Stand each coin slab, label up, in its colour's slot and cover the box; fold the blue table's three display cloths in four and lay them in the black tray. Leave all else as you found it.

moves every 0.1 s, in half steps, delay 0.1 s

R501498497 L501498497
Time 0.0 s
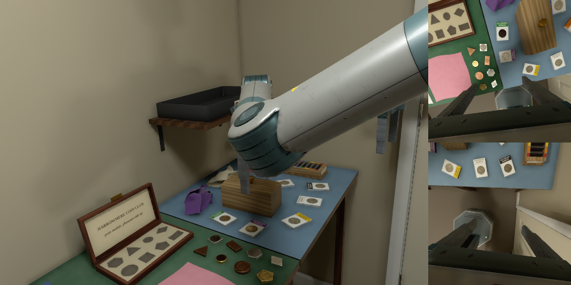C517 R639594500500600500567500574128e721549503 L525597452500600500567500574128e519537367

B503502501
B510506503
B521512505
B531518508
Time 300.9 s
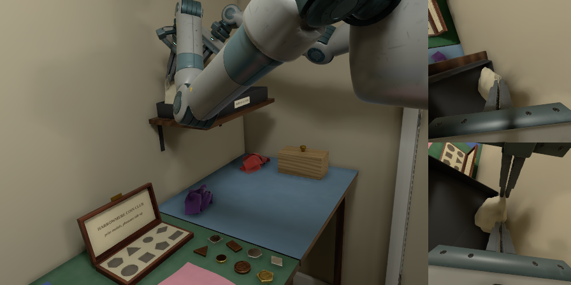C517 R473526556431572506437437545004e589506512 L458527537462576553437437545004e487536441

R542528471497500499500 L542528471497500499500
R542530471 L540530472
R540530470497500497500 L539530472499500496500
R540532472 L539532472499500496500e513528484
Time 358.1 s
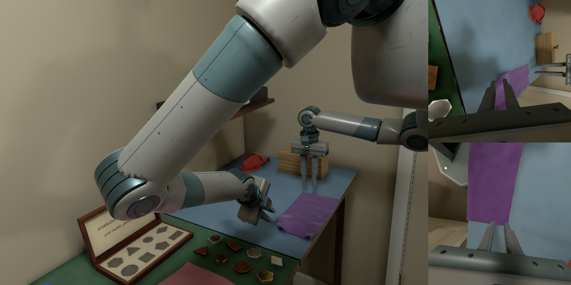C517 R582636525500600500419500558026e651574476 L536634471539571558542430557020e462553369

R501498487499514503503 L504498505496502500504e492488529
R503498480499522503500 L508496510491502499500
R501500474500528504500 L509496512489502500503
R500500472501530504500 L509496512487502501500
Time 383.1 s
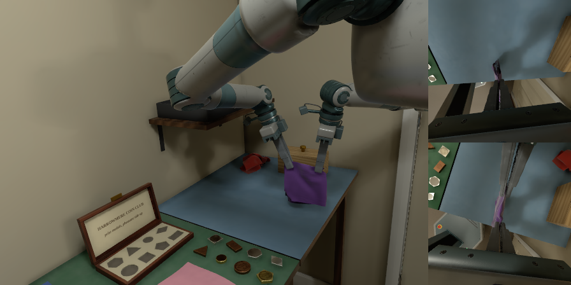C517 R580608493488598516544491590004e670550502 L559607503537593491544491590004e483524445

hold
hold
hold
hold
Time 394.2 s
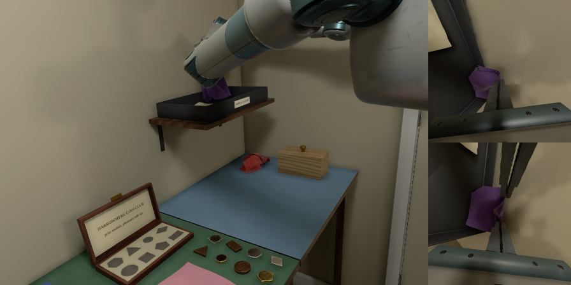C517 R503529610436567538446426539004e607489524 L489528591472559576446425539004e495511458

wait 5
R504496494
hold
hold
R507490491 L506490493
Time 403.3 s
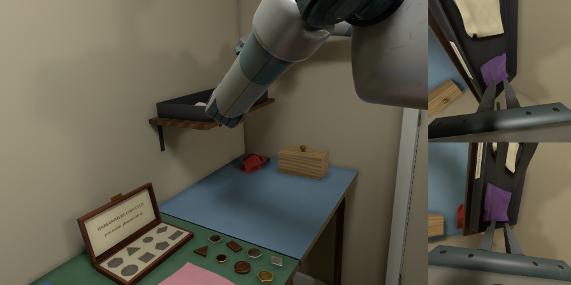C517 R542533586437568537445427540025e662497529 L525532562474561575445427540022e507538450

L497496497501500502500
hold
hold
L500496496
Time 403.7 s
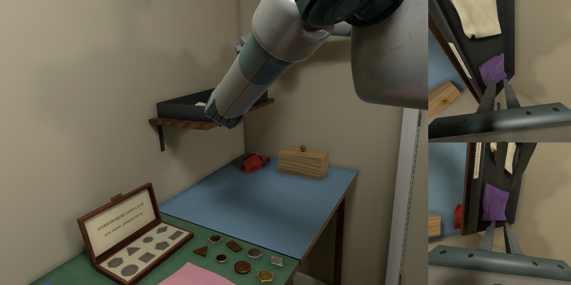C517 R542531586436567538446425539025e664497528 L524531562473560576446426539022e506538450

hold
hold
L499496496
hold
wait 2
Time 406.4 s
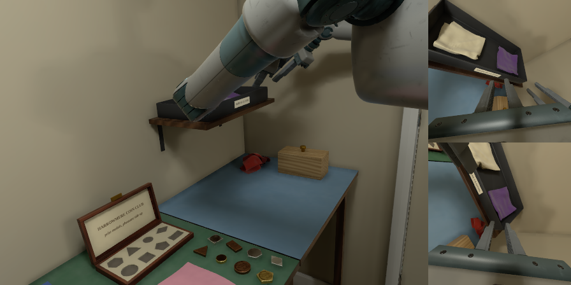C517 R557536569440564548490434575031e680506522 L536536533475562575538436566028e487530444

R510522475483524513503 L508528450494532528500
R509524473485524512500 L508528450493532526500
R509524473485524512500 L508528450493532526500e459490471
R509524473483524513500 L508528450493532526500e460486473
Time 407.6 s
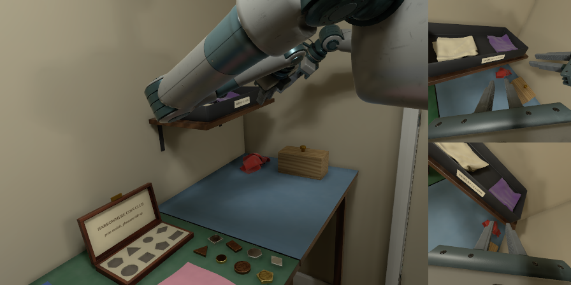C517 R561545561445564553526453584034e682517518 L539548515486560578582463544028e472528433

hold
hold
hold
L499498498
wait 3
R500502496 L499502496
R500514496e500514500 L499514496e497516497
R500530496e498530501 L499532496e497534497
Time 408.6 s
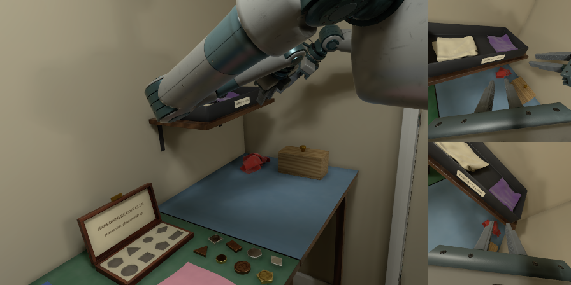C517 R561545561445564553526453584034e682517518 L539548515486560578582463544028e472528433

R499548496e498548501 L499550496e499550496
R497558499e497556499 L499560498e498558494
R497556499e497556499 L499556498e498556494
R499550496e498552501 L499550496e499550496
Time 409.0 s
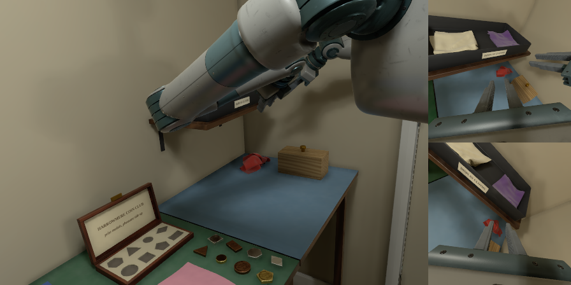C517 R561553561445564553526453584034e682523518 L539555515486560578582463544028e472535433

R500544496e498550501 L499546496e497548499
R500546496e498550501 L500546496e497550499
R499546496e498550501 L499546496e497550499
R499540496e497548503 L499540498e498546501
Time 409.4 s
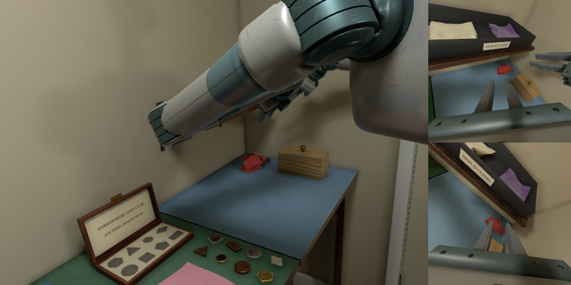C517 R561562561445564553526453584034e682532518 L539564515486560578582463544028e472544433

R499528496e497538503 L499528498e497534503
Le498518505
L500502496
hold
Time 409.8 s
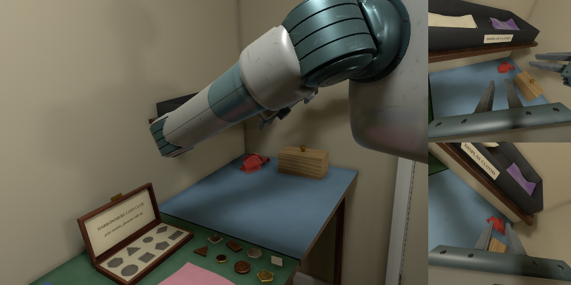C517 R561568561445564553526453584034e682539518 L539570515486560578582463544028e472550433

hold
hold
hold
R496514500497506503500 L500510494501504504500
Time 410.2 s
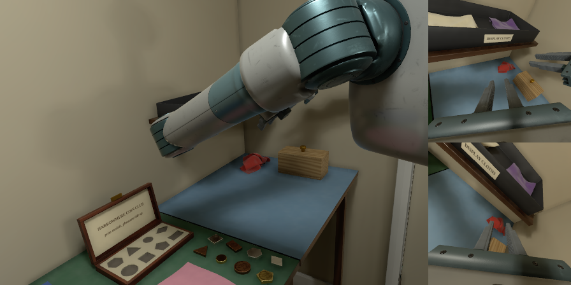C517 R561568561445564553526453584034e682539518 L539570515486560578582463544028e472550433

R491532499494512507500 L501522487505508509500
R485558499489520511500 L502538478508512514500
R479576502486526514500 L504550473510516520503
R477588500482530515500 L507556469510518522500e483524462
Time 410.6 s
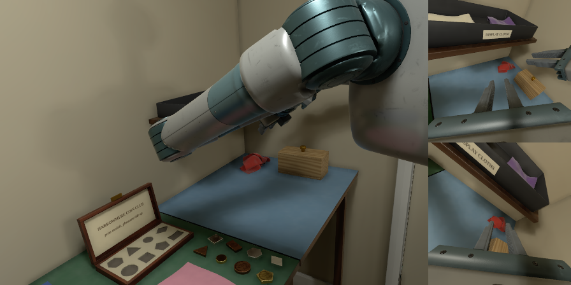C517 R560574561446564554534458584034e680543517 L539575513486557581586466539028e471552431

R477592502483532517500 L507560467511520524500e483524457
R477592502483532517500 L507560467512520521500e485524456
R477594502483532517503 L509562467513520523500e485526456
R475594503483532517500 L509562467511520524500
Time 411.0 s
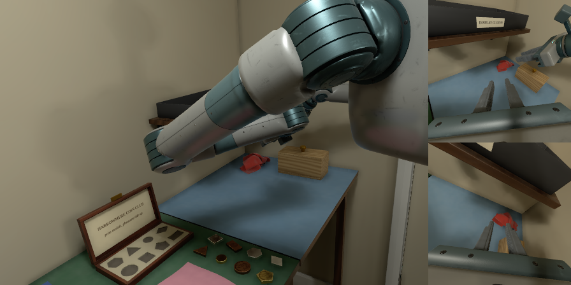C517 R556590562450565557553471580034e674555513 L540585508489550586593476526031e469557424

R474592506482532515500 L509560469511520524500
R473586513484530515500 L507558469510518522500
R470580518486526514500e448548475 L508554471511516517500e492520462
R471570524491520510500 L507546474509514513500
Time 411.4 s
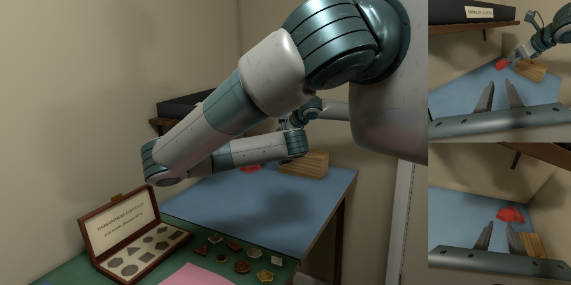C517 R551606564455567559569484571037e666567508 L542595503492542590598488514031e467562417

R470560529495516508500 L507540478510510509500
R467550532496512506500 L506534483509508507500
R467546536496510506500 L506532483508506505500
R466542539498508505500 L504530483508506505500
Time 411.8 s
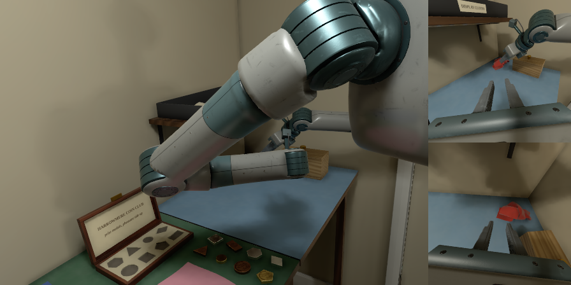C517 R546617570457567561576491564037e657573505 L543603500495536593599493508031e466566411

R466542539498508505500 L506530483508506505500e501514480
R466542539498510505500 L506532483508506505500e502512484
R468542538498510505500 L507530484508506505500
R466542539498510505500 L507530484508506505500
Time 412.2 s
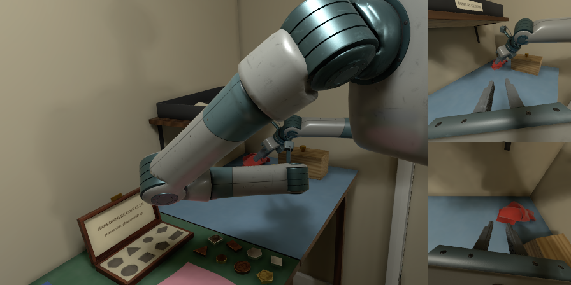C517 R539625577458567562580495560037e648575503 L544608497498532595600495504031e467568408

R466540541498508505500 L507530484508506503500
R466540541496508506500 L504530483508506503500
R468540538496508506500 L506530483508506505500
R472534532497508503500 L505524485
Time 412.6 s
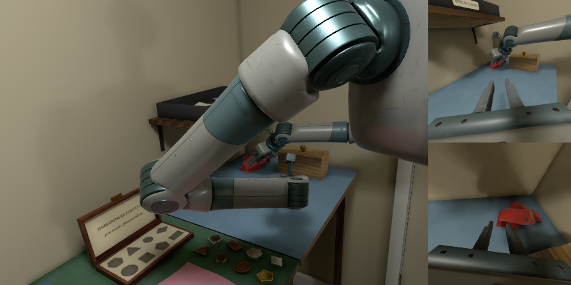C517 R534633584459567562583498556037e637575502 L545614495500527596600498500031e468571404

R477526524499506503500 L505518490506504504500
R488514513 L503510492
Le500498504
hold
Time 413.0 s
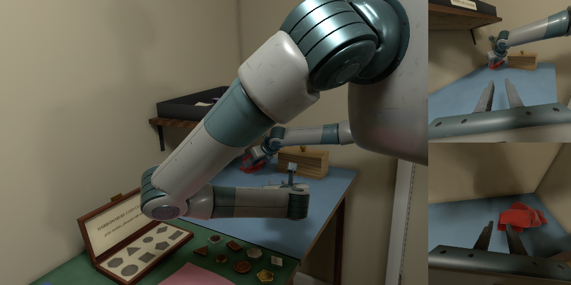C517 R530637589460567563585500553037e628575502 L545617493502524597600500498031e468574401

hold
L502498499
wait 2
L502498499
R503496501 L503498501
hold
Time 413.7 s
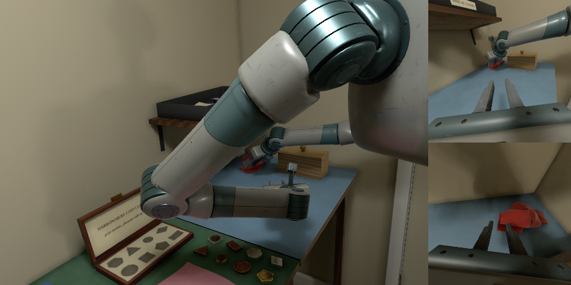C517 R530637589460567563585500553037e628575502 L545617493502524597600500498031e468573402

hold
hold
hold
R500502500
R499506503
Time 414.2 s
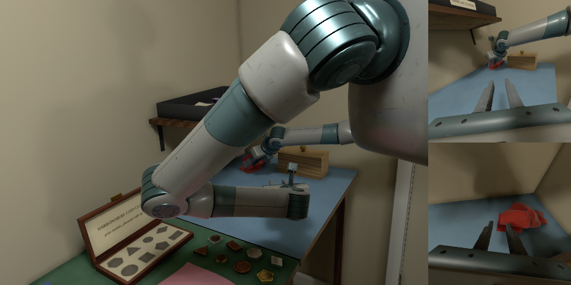C517 R530637589460567563585500553037e628575502 L545617494502524597600500498031e468573402

R495514508
R494518513501500497500
R492520514
R492520512
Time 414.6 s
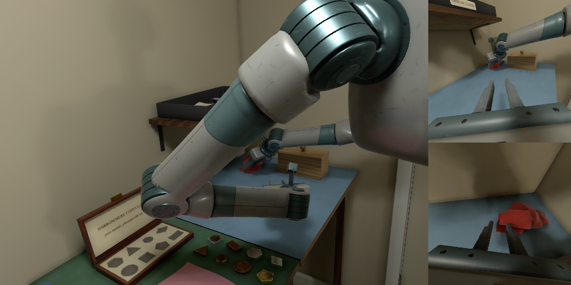C517 R529640591460567563585500553037e625574502 L545617494502524597600500498031e468573402

R495518508
R496514506
R497512503
R499510503
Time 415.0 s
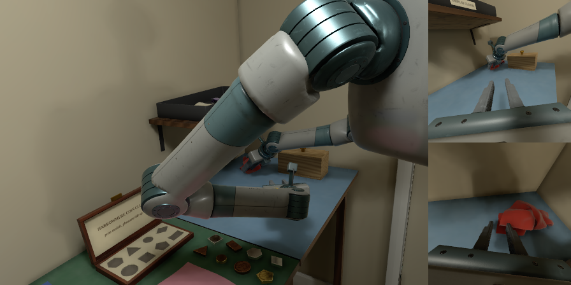C517 R528643593461567563585499553037e620573501 L545617494502524597600500498031e468573402

R501508502
R500506500
hold
R501502497
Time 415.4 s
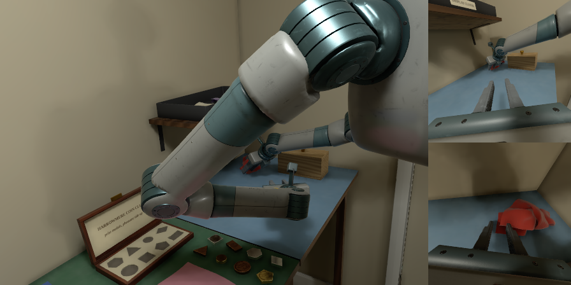C517 R528645594461567563585499553037e618573501 L545617494502524597600500498031e468573402

hold
hold
R501500497500500500495
hold
hold
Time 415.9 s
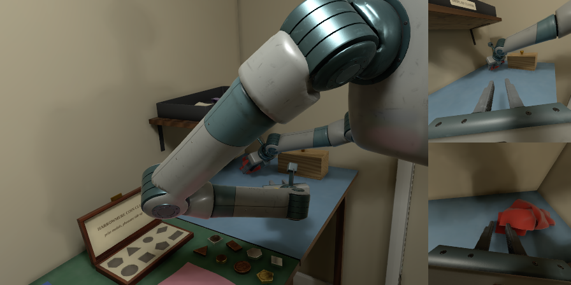C517 R528645594461567563585499553032e617573501 L545617493502524597600500498031e468573402

hold
R501502497500500500495
hold
hold
hold
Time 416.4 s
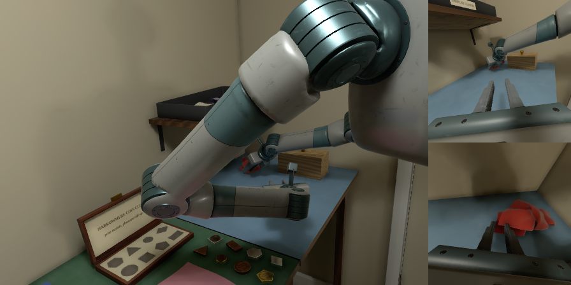C517 R528645594461566564585499553027e617573500 L545617493502524597600500498031e468573402

R503502497500500500494
hold
R502502495
hold
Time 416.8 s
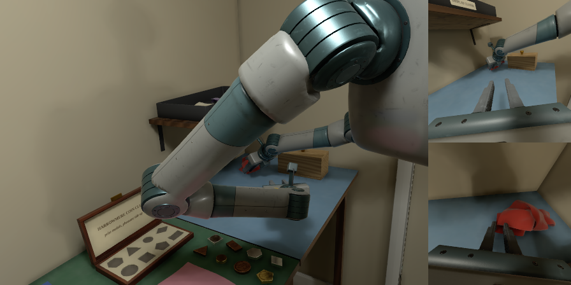C517 R527645594461566564584498553021e617573500 L545617494502524597600500498031e468573402

hold
hold
R501502497497500499495
hold
hold
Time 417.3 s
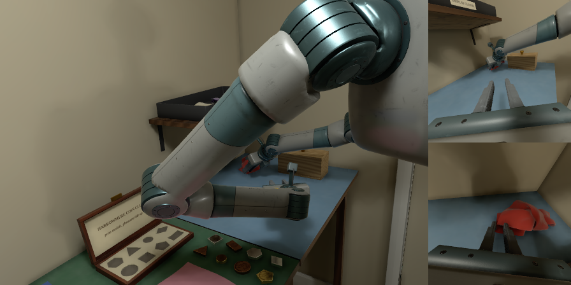C517 R527645594461566564584498554018e617573500 L545617493502524597600500498031e468573402

hold
hold
R503502497500500500496
hold
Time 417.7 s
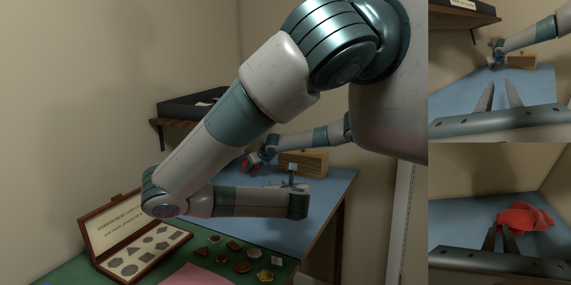C517 R527645594461567564584498553013e617573500 L545617493502524597600500498031e468573402

hold
hold
R501502497498500501494
R501502497498500501494
R503502497498502501495
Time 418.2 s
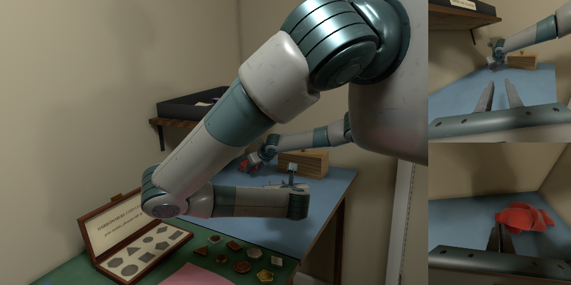C517 R527645593461566564584498554005e617573500 L545617493502524597600500498031e468573402

R503502497
hold
hold
hold
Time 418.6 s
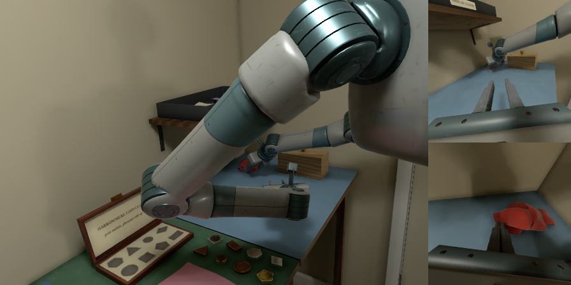C517 R527645593461567564585499553002e617573500 L545617493502524597600500498031e468573402

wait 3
R503498492500498500500
R504490488e511498506
R504482481
R503472475498496501500
R504468471
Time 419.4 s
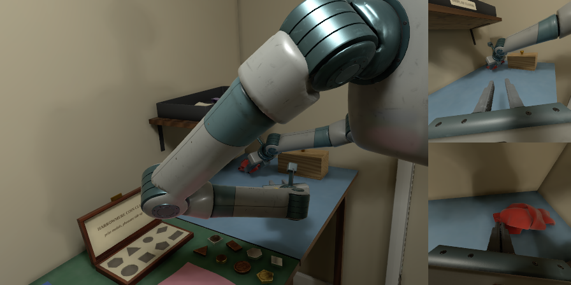C517 R527644592461567563584499554002e619573501 L545617494502524597600500498031e468573402

R504466473499496503500
R505464468499494503500
R506460466499494503500
R506454459500490500500
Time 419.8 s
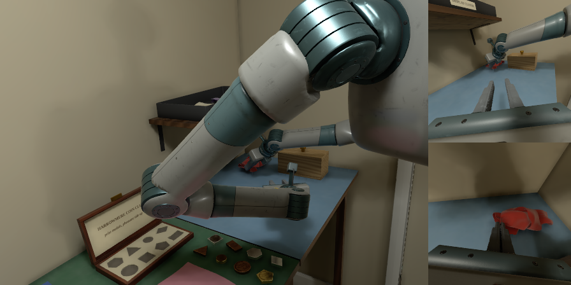C517 R528639587459567562583500556002e626575501 L545617493502524597600500498031e468573402

R509450456500490500500
R510448453500488500500
R511448451500488500500
R511448451500488500500e547490516
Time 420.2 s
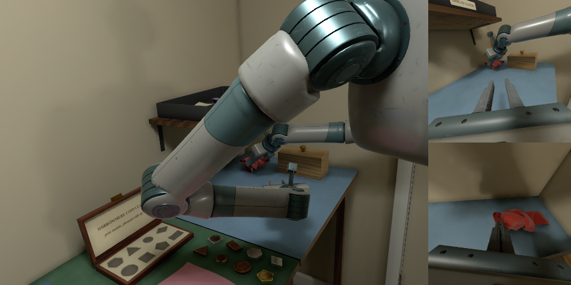C517 R529631580455567559580500560002e635575502 L545617494502524597600500498031e468573402

R509448451500488500500e543488516
R508454460500490500500
R507464469500492500500
R503478480500494500500
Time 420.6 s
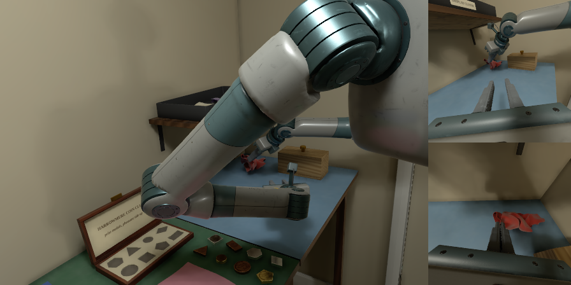C517 R530623573451567557576500565002e643574504 L545617494502524597600500498031e468573402

hold
hold
hold
hold
hold
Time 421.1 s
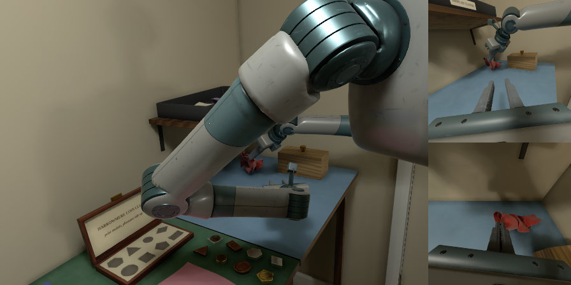C517 R531620570450567555574500567002e645573505 L545617494502524597600500498031e468573402

hold
R506488489501498502500
R511478479501494502500
R520466462501490502500
R526456449501488502500
R529450442501486502500
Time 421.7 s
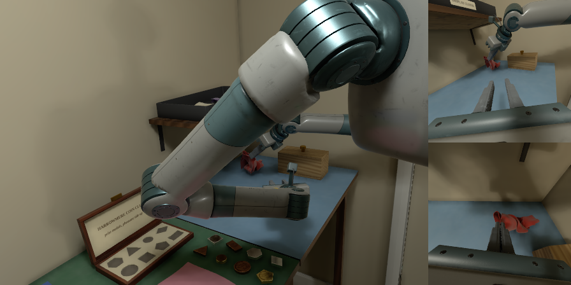C517 R532617567448566554572500569002e648573505 L545617494502524597600500498031e468573402

R530448439501486502500
R528446440501486502500
R528446440501486502500
R529444442503486501500e547476512
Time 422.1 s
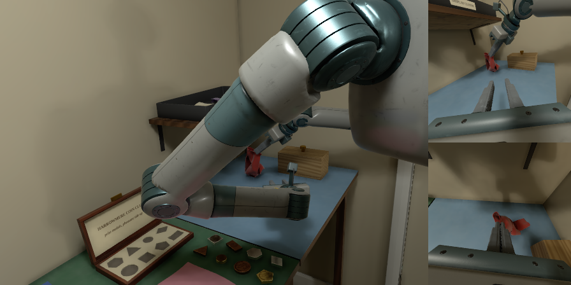C517 R537609557443565550567501574002e658572505 L545617494502524597600500498031e468573402

R528442444503484501500
R525436448501482502500
R523430453501480502500
R520424458501478504500
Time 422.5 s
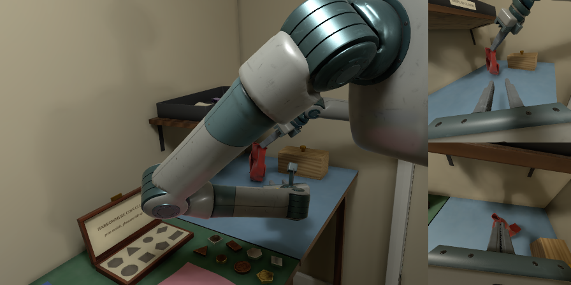C517 R541599548439564546560500580002e666567507 L545617494502524597600500498031e468573402

R518420463501476504500
R516414468502474506500
R515412473501474504500
R513412473501474504500
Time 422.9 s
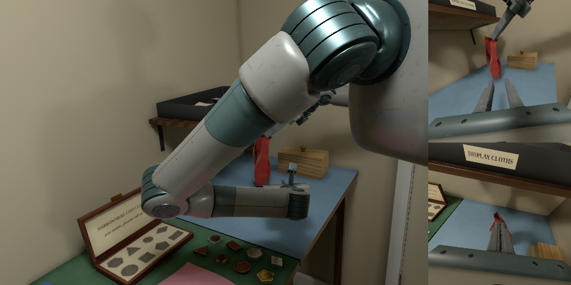C517 R545586542432562538549500587002e674560510 L545617494502524597600500498031e468573402

R511412474501474504500
R511412474502474506500
R512414476502474506500
R511426479501478504500
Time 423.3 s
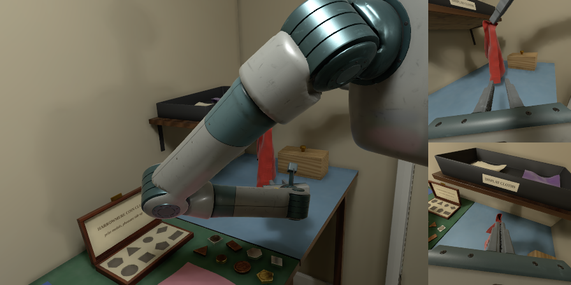C517 R547571538425560528535500594002e680550514 L545617494502524597600500498031e468573402

R508442482501482504500e518454512
R504464488
hold
R500494496500498500500
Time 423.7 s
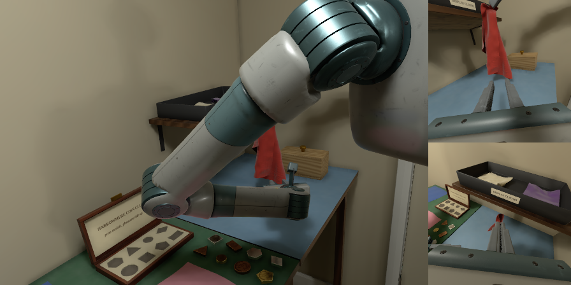C517 R548561535421558520525500597002e684542516 L545617494502524597600500498031e468573402

hold
hold
hold
hold
